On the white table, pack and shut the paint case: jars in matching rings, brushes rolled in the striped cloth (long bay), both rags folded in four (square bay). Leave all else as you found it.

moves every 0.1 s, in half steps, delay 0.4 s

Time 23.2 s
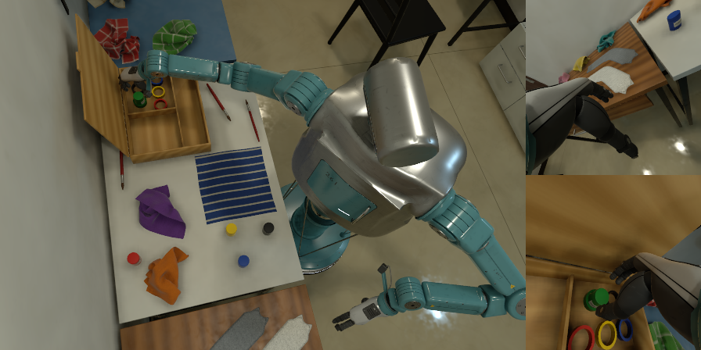C567 R421790444500600500406500534062t515508624i521586626m504586625e516754442 L605793262500600501584499555096t515512623i521394624m504394625e698735271

R546498408498472499500
R546500408499472497500
R546502408499472497500e511506500
R544502408500474500500
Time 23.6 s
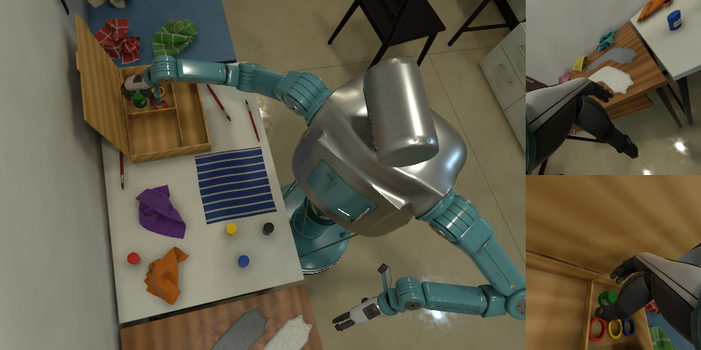C567 R430785427500600501402499518063t515508624i521586626m504586625e522758442 L605793262500600501584499555096t515512623i521394624m504394625e698735271

R546502408500474500500
R546500408498474499500
R548500409498474499500
R551502412498474499500
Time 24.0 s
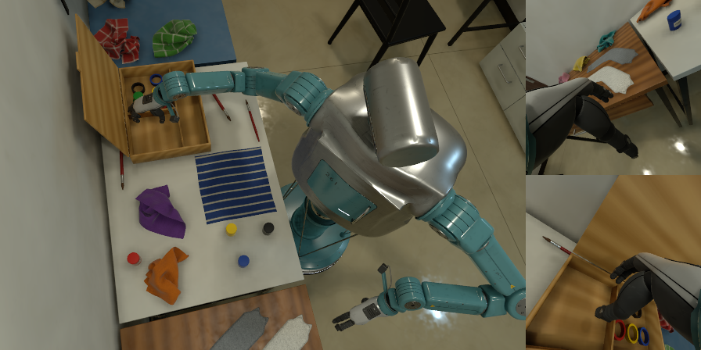C567 R441785405500600501400500496063t515508624i521586626m504586625e525760441 L605793262500600501584499555096t515512623i521394624m504394625e698735271

R553504413498472499500
R556504415500472500500
R558504417501470498500
R561506420499470497500
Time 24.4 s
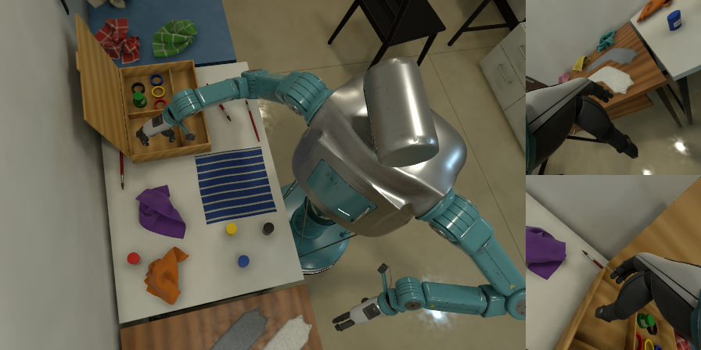C567 R451785386500600501403500477063t515508624i521586626m504586625e525762439 L605793262500600501584499555096t515512623i521394624m504394625e698735271

R564506422498468499500
R568508423498468499500
R569508426498468499500
R571510427500468500500
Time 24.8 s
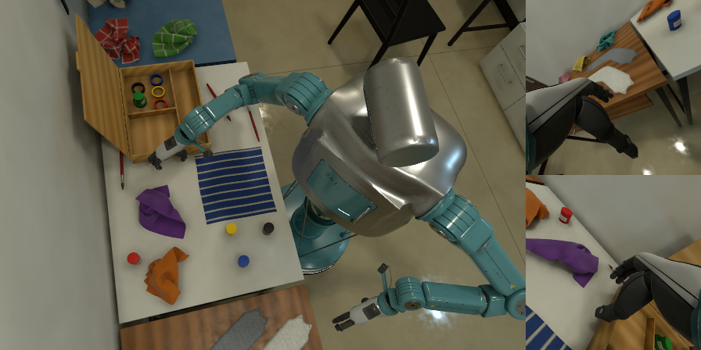C567 R462786370500600501409500459063t515508624i521586626m504586625e523764435 L605793262500600501584499555096t515512623i521394624m504394625e698735271

R571510427500468500500
R571510427499466497500
R572510429499466497500
R575508434498466499500
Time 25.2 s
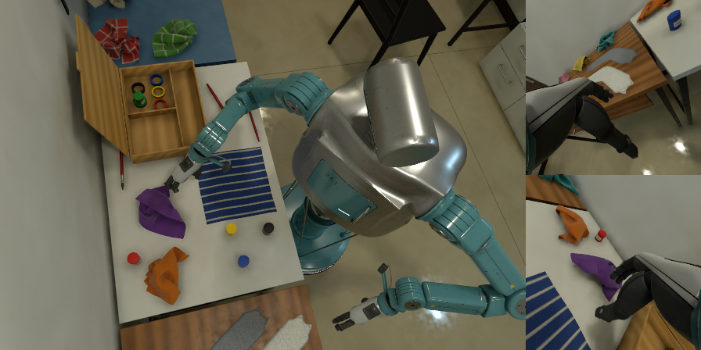C567 R476788355500600501420500439063t515508624i521586626m504586625e522766431 L605793262500600501584499555096t515512623i521394624m504394625e698735271

R576508437500464500500
R577508444500466500500
R580508454499468497500
R588508467499470497500
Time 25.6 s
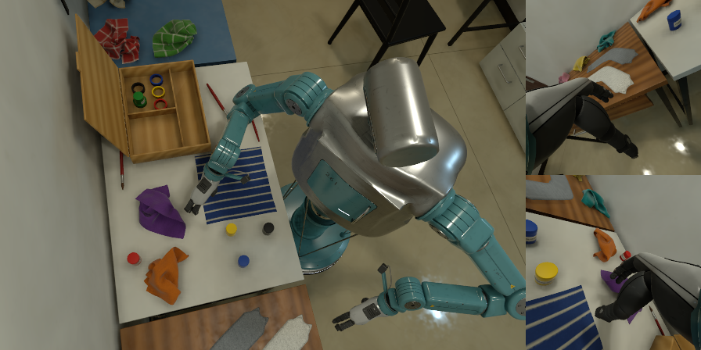C567 R491790339500600501437501422063t515508624i521586626m504586625e521769423 L605793262500600501584499555096t515512623i521394624m504394625e698735271

R594506478500472500500
R600506491500474500500
R603506501499474497500
R600510506499470497500
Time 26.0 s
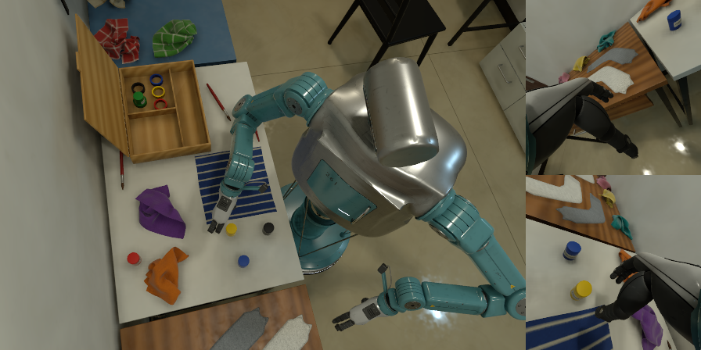C567 R508791328500600501458501409063t515508624i521586626m504586625e522772416 L605793262500600501584499555096t515512623i521394624m504394625e698735271

R593516508500470500500
R574538507500478500500
R552560505501488498500
R527566502
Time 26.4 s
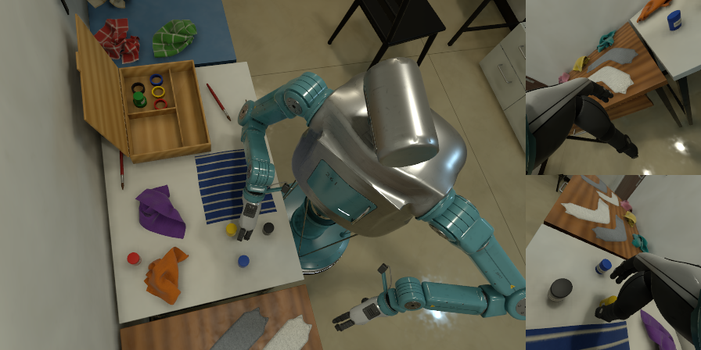C567 R529793327500600500477500403063t515508624i521586626m504586625e528775416 L605793262500600501584499555096t515512623i521394624m504394625e698735271

R508554501
R500530500
R499512502
hold
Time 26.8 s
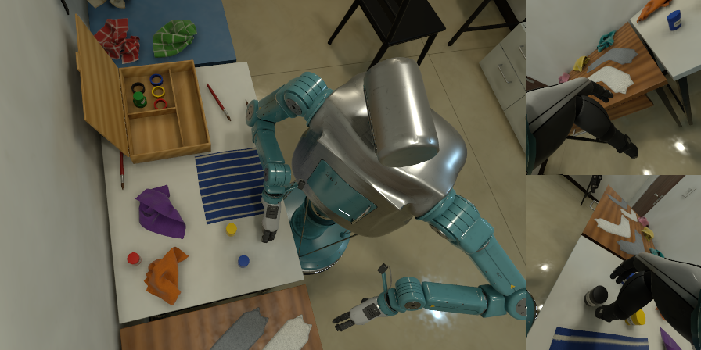C567 R543802328500600501490501400063t515508624i521586626m504586625e533775420 L605793262500600501584499555096t515512623i521394624m504394625e698735271

hold
hold
Rt500506500i500497500m501495500
hold
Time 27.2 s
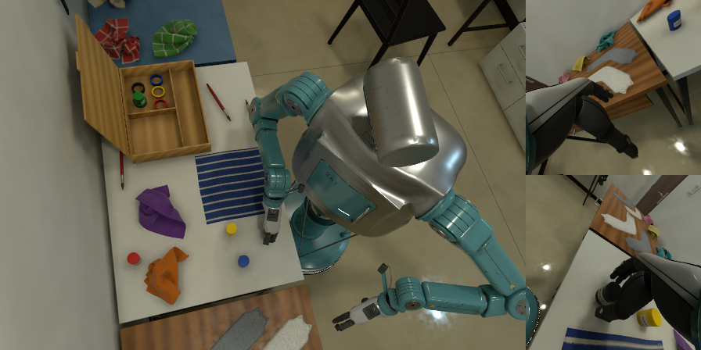C567 R543808328500600501490501400063t515508624i521586626m504586625e534775422 L605793262500600501584499555096t515512623i521394624m504394625e698735271

Rt500506500i500497500m500495500
Rt500505500i500496500m500495500
Rt500504500m500495500
Rt500504500i500496500m500495500
Rt500504500i500495500m500495500
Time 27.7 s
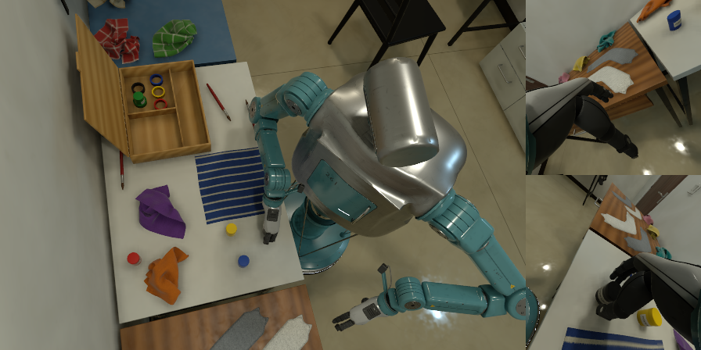C567 R543808328500600501490501400054t515513624i521583626m504581625e534775422 L605793262500600501584499555096t515512623i521394624m504394625e698735271

Ri500494500m500495500
Rt500504500i500494500m500495500
Rt500504500i500494500m500495500
Rt500504500i500493500m500495500
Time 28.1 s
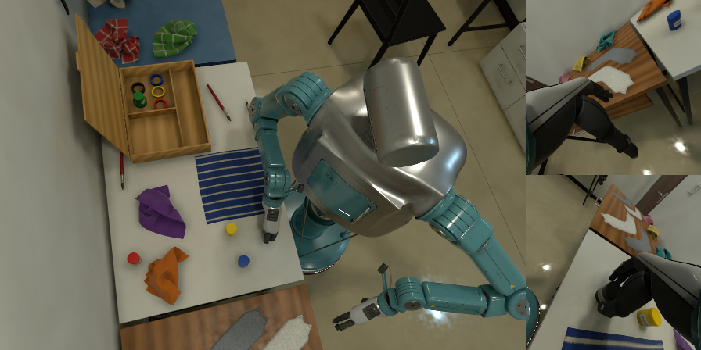C567 R543808328500600501490501400044t515518624i521578626m504575625e534775422 L605793262500600501584499555096t515512623i521394624m504394625e698735271

Rt500504500i500493500m500495500
Rt500504500i500493500m500495500
Rt500499500i500493500m500500499
Rt500503499i500497499m500499499
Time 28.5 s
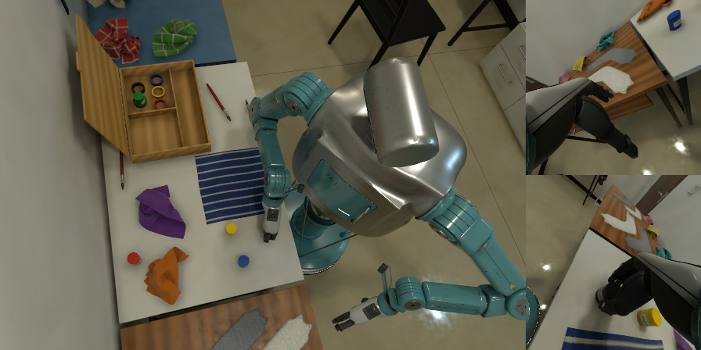C567 R543808328500600501490501400034t515521624i521571626m504570625e534775422 L605793262500600501584499555096t515512623i521394624m504394625e698735271

Rt500509498i500495498m500498499
Rt501515497i500494497m500496499
Rt501511498i500494498
hold
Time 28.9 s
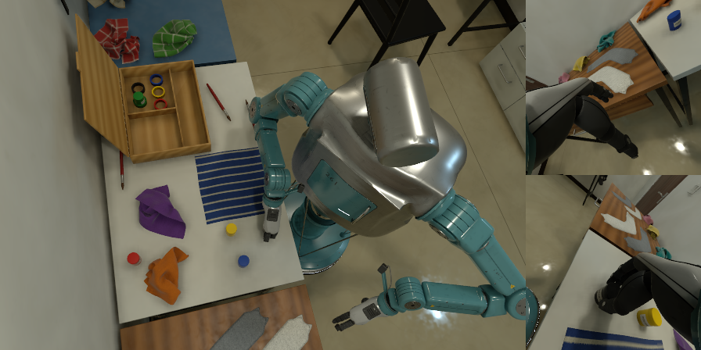C567 R543808328500600501490501400032t515520625i521566626m504568625e534775422 L605793262500600501584499555096t515512623i521394624m504394625e698735271

Ri499494499
hold
hold
R500474500
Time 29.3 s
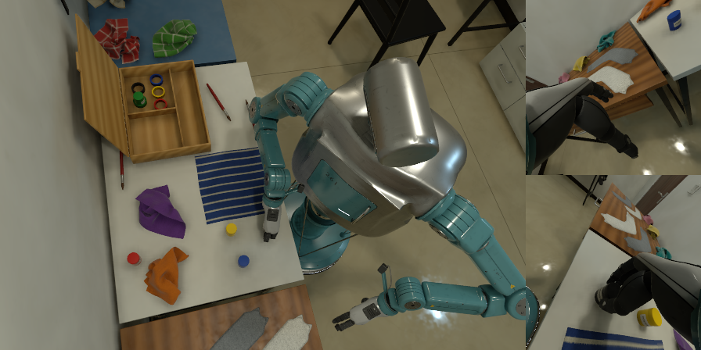C567 R543808328500600501490501400029t515523624i522566625m504568625e534775422 L605793262500600501584499555096t515512623i521394624m504394625e698735271

R498446499
R485428499
R481444499
R489472500t501511498i500493498m500495499
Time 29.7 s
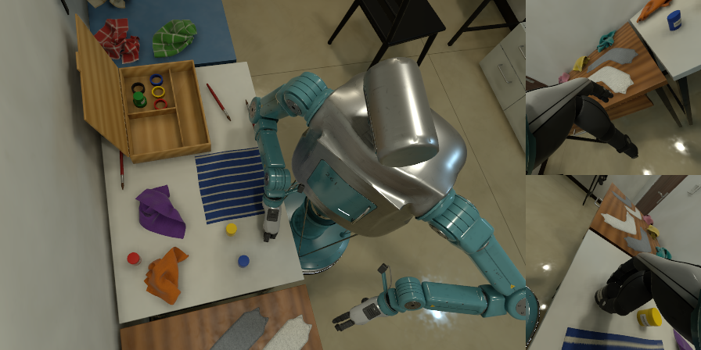C567 R543804328500600501490501400029t515523624i521566626m504568625e534775421 L605793262500600501584499555096t515512623i521394624m504394625e698735271

Rt501513498i500492498
Rt501514497
hold
Rt501513497i499492498
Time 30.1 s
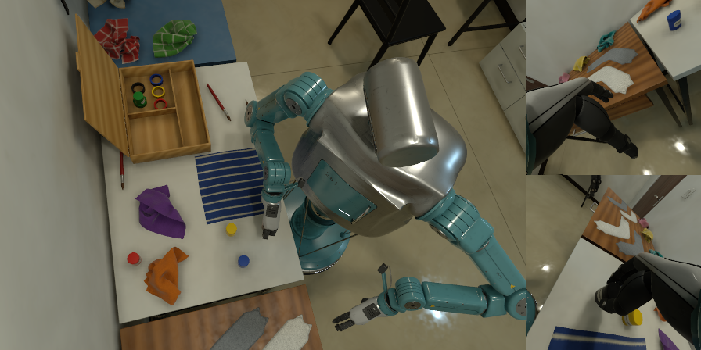C567 R541795328500600501490501400029t515523624i521566626m504568625e530775417 L604793262500600501584499555096t515512623i521394624m504394625e698735271

R488496493500504500500m501494498
R468490483500510500500
R443484476499514502500
R422480474499518502500
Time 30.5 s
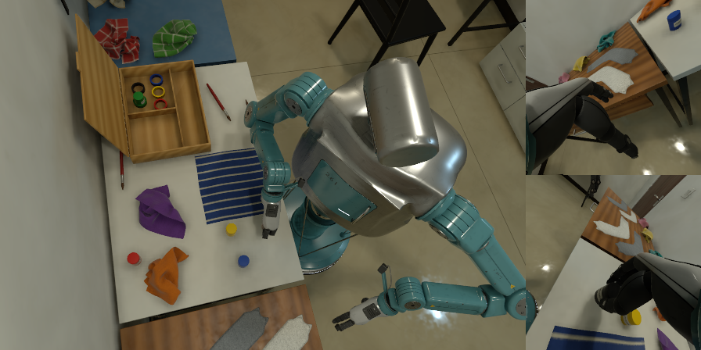C567 R541795328500600501490501400029t515523624i522566626m504568626e530775417 L605793262500600501584499555096t515512623i521394624m504394625e698735271

R414480480498524499500t501511498i499493498m500495498
R414484495498532499500t500509498i499494498
R415488510499536502500
R411490519499536502500
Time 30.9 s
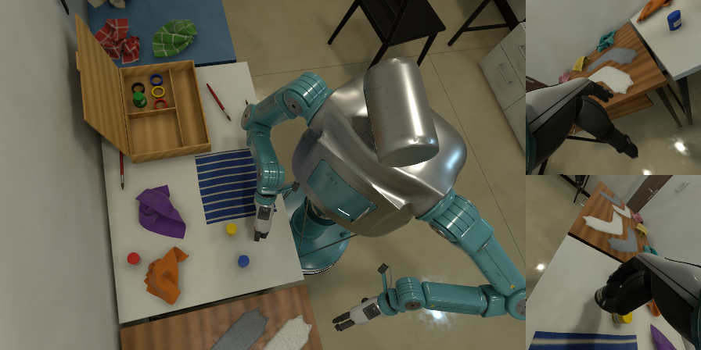C567 R528791323500600500479500402029t515523624i521566626m504568625e526775412 L605793262500600501584499555096t515512623i521394624m504394625e698735271

R405492524500536500500i500495499m500496499
R406492528500536500500
R408490538502536501500
R413490548501534503500
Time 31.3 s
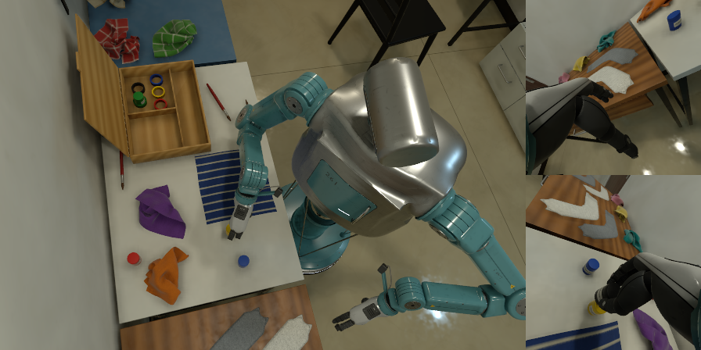C567 R512789325500600499458499409029t515522624i521566625m504567625e523774412 L605793262500600501584499555096t515512623i521394624m504394625e698735271

R418492558499532502500
R425492567500532500500t500511498i500493498m501495498
R431492574500532500500
R434492577502532501500t501512498
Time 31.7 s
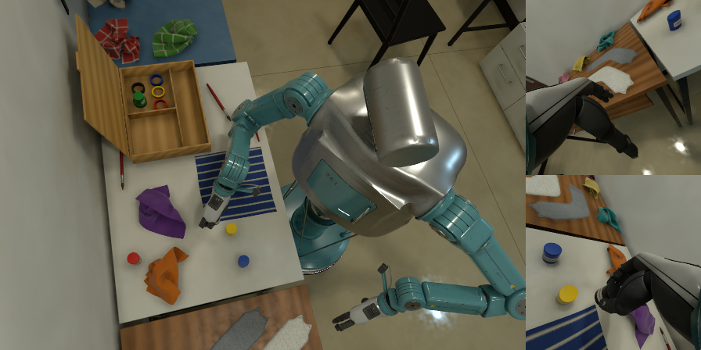C567 R490787334500600500434500425029t515523624i521566625m504568625e520772415 L605793262500600501584499555096t515512623i521394624m504394625e698735271

R436492578502530501500t501513497i499493498
R437492581502528501500t501514497m500495498
R439492581499528502500
R439492580499528502500
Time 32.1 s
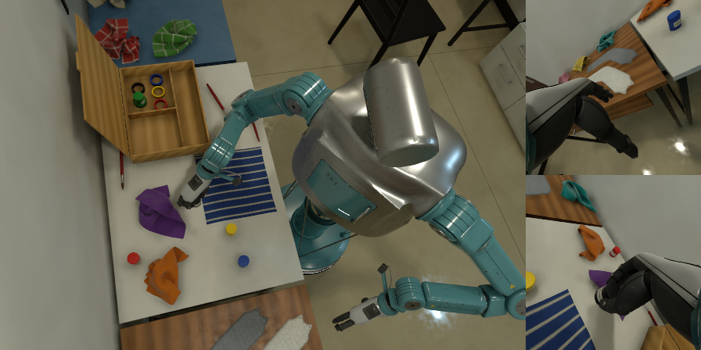C567 R475785350500600500418500442029t515523624i522565625m504567625e520768424 L605793262500600501584499555096t515512623i521394624m504394625e698735271

R441492582502528501500
R442494583502528501500
R445496586500526500500
R447498587500524500500
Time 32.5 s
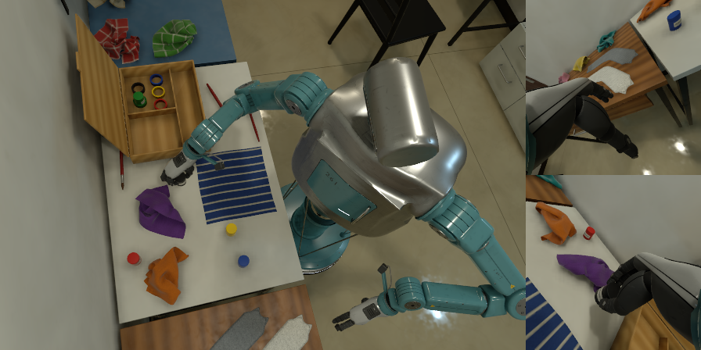C567 R464784364500600499410500457029t515523624i521566625m504568625e522766431 L605793262500600501584499555096t515512623i521394624m504394625e698735271

R450498590502524501500
R453500589502524501500
R455500590502524501500
R456502592502522501500
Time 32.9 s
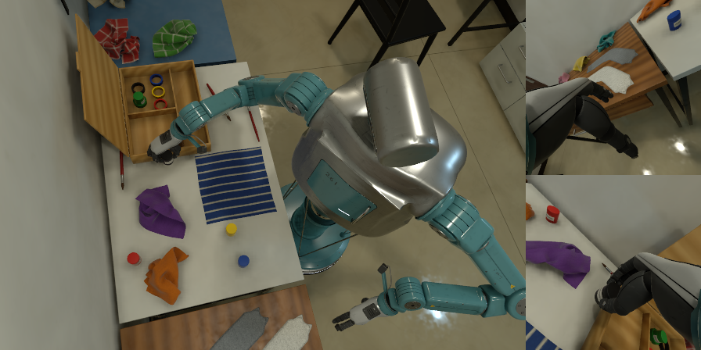C567 R452783383500600499403500475029t515523624i521566625m504568625e524764436 L605793262500600501584499555096t515512623i521394624m504394625e698735271

R458502593500522500500
R460502594500522500500
R458502593501520503500
R458502593502520501500
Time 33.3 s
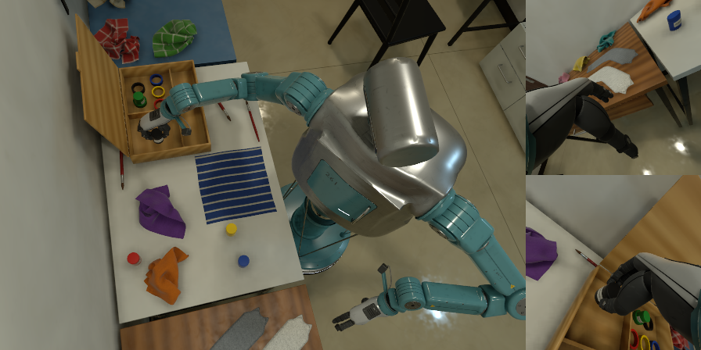C567 R442783404500600500400500494029t515523624i521566625m504568625e525762439 L605793262500600501584499555096t515512623i521394624m504394625e698735271

R460504592502520501500
R460504592502522501500
R460504594502522501500
R460504594500524500500
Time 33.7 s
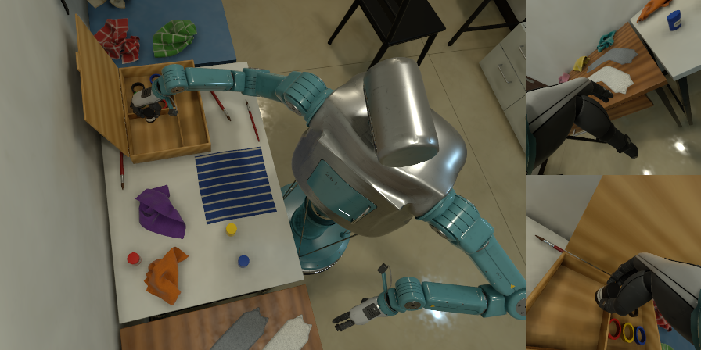C567 R434784422500600499400500507029t515523624i521566625m504568625e523759441 L605793262500600501584499555096t515512623i521394624m504394625e698735271

R458508591499524502500
R458514591501524503500
R463530580502518501500
R471554559502510501500
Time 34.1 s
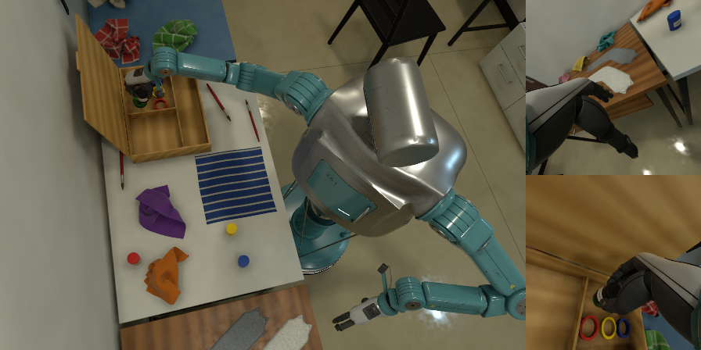C567 R426785441501600499403501523029t515523624i521566625m504568625e519755442 L605793262500600501584499555096t515512623i521394624m504394625e698735271

R481568533
R490564515
R494542504
R498520499
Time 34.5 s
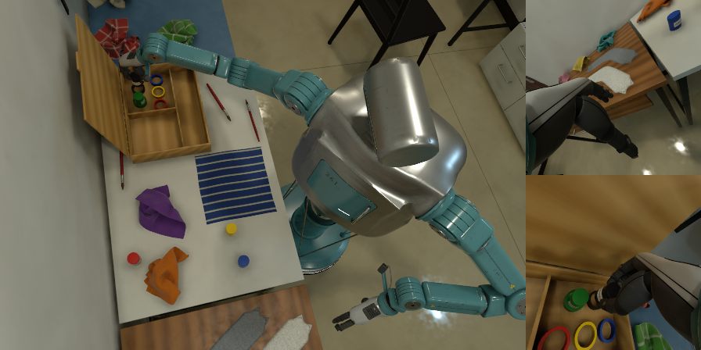C567 R418793459500600499407501536029t515523624i521566625m504568625e512751441 L605793262500600501584499555096t515512623i521394624m504394625e698735271

Rt500509498i500495499
hold
hold
hold
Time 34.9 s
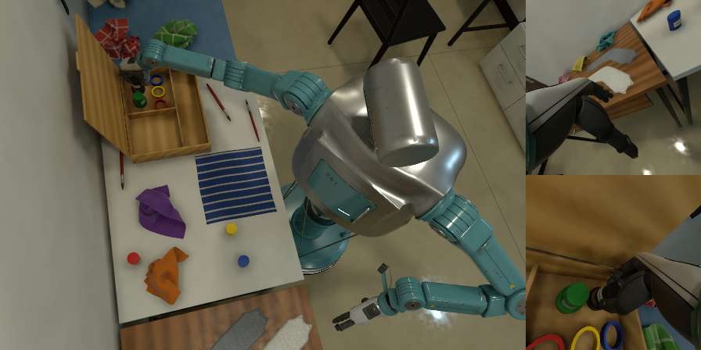C567 R416801460500600500406500535029t515523624i521566625m504568625e511752439 L605793262500600501584499555096t515512623i521394624m504394625e698735271

R500504500
R499506497
R499510497
R498510499
R500510500
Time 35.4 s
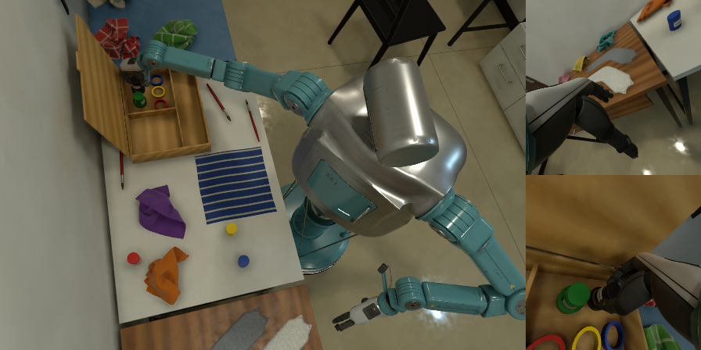C567 R417801460500600500406500535029t515522624i521566625m504567625e511752439 L605793262500600501584499555096t515512623i521394624m504394625e698735271

R500510500
R500512500
R500512500
R500510500
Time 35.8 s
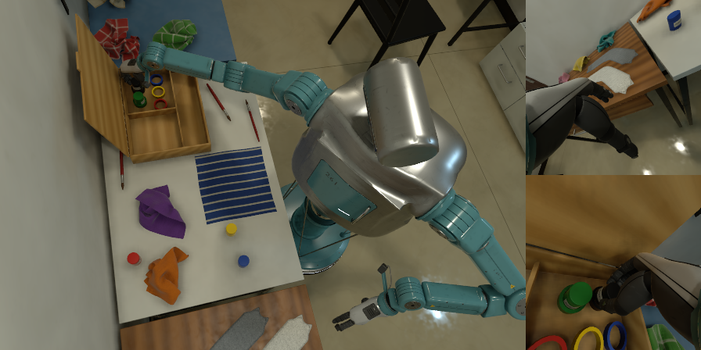C567 R416803459500600500406500535029t515522624i521566625m504567625e510752438 L605793262500600501584499555096t515512623i521394624m504394625e698735271

R500510500
R500510500
R500510500
R502510501
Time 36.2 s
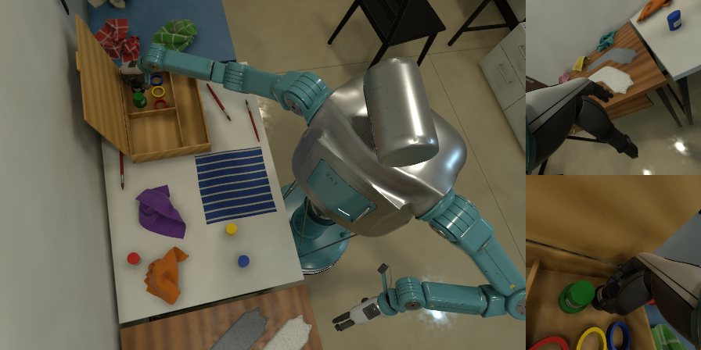C567 R416805459500600500406500535029t515522624i521566625m504567625e510752438 L605793262500600501584499555096t515512623i521394624m504394625e698735271

R500500500t501513498i499494499
hold
hold
hold
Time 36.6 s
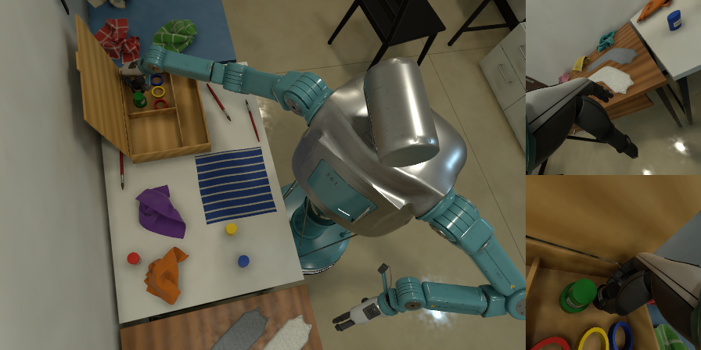C567 R416806459499600500406499535029t515522624i521565625m504567624e510752437 L605793262500600501584499555096t515512623i521394624m504394625e698735271

hold
hold
Rt500507499i500496499m500497499
R502502501t500501500i500499500m500499500
Rt500499500i500501500m500501500
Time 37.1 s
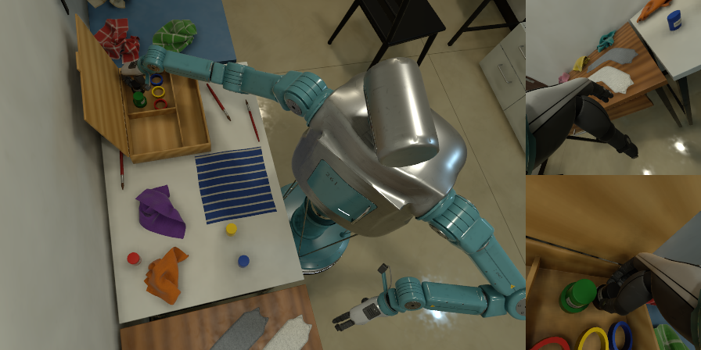C567 R416806459499600500406500535030t515522625i521566626m504568625e510752437 L605793262500600501584499555096t515512623i521394624m504394625e698735271

Rt500499500i500502500m500502500
Rt500498500i500502500m500502500
Rt500498500i500503500m500503500
Rt500494500i500509500m500506500
Rt500496499
Rt500499499i500506499
Rt500501500
